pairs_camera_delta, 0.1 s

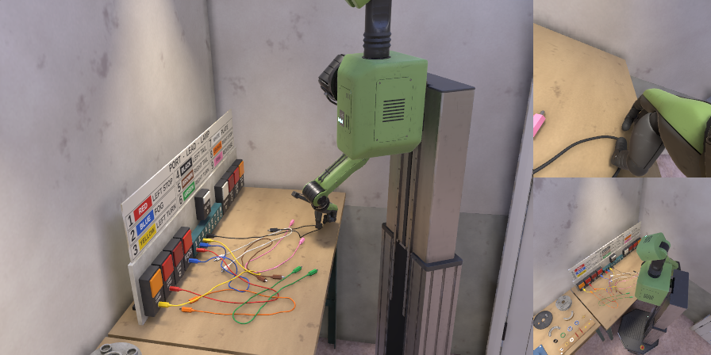R 212 184 1812, -2 88 47, 61 -36 71, 5, tips 17 32 107, 18 61 107, 6 43 69, -10 41 62. Base. Camera 877, -4 -92 -39

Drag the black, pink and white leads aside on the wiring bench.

position x=-1 y=-12 z=-5 rotation rx=+0.4 ry=-0.8 rz=+0.4 grip=+12 thumb thumb_x=+0 thumb_y=-9 thumb_z=+0 index index_x=-1 index_y=+5 index_z=+1 middle middle_x=-1 middle_y=+1 middle_z=+3 ring ring_x=+0 ring_y=-1 ring_z=+3
